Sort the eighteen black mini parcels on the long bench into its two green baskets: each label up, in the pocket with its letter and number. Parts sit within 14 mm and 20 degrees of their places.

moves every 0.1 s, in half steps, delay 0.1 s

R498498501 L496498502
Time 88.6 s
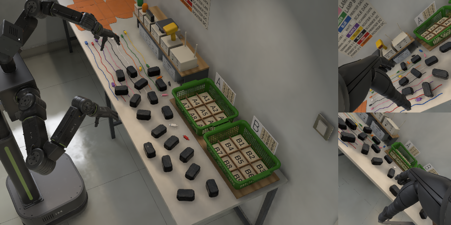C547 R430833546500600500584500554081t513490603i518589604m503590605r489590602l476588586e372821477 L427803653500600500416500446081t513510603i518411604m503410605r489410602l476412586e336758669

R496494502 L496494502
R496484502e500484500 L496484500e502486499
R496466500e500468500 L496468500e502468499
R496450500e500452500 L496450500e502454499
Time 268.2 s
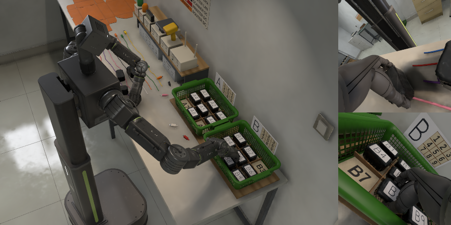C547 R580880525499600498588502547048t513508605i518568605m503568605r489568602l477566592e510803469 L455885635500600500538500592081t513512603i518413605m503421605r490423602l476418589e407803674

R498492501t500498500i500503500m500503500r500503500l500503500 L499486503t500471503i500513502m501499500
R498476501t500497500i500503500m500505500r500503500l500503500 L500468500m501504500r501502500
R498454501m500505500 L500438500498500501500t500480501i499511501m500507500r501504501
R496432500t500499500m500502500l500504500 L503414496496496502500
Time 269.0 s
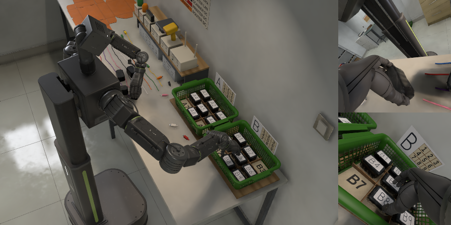C547 R579863527499600500588501547055t513505605i518573605m503573605r489573602l477574592e508795465 L459863633499600491527509596074t513504604i518418605m503418605r489419602l476421590e403793677

R449458602538498501500t500495500i500506500m500506500r500506500l500506498 L553362473455450509500
R442468611544498502500t500495500 L553366471454448510500
R436474611547498503500 L553380473452446511500
R433474611549496504500 L552400474450444512500
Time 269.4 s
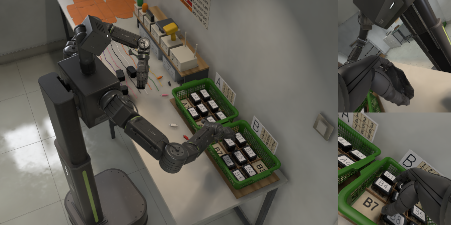C547 R570856546498597523588491547065t512501605i518578606m503578605r489578602l477580590e509796465 L469839627500594465497535594074t513504604i518418605m503418605r490419602l476421590e400790678

R428474604552492505500 L551428476446444514500
R422472598555488506500 L546456481447444516500
R414470587558482508500 L544488484446446517500
R409468578561478509500 L540510486446446518500
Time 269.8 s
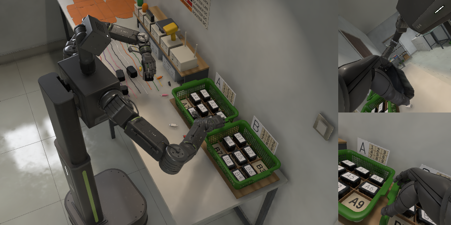C547 R557851565493586551586479546066t512500605i518578605m503579605r489579602l477580590e508800466 L478826623508579440465559573074t513504604i518418605m503418605r490419602l476421590e397794677

R407468568562476511500 L536526491445448519500
R408466565560474512500 L532528497443450520500
R408464565559472515500 L527524504442452518500t498480501r501504500
R408462571559470515500 L522518509440454519500
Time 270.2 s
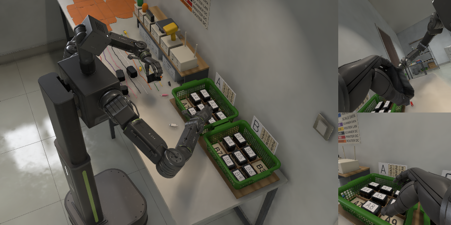C547 R541844578478561576581467549066t512500605i518578605m503579605r489579602l477580590e505809467 L485829621521557421440572536074t513504604i518418605m503418605r490419602l476421590e393804675

R409460576557470516500 L520508512439456518500
R410458579555468515500e506566555 L516500514439456518500
R415460579551470517500e508566563 L514494515439458518500
R419462575546470515500e509562570 L511490517441460517500t500480501
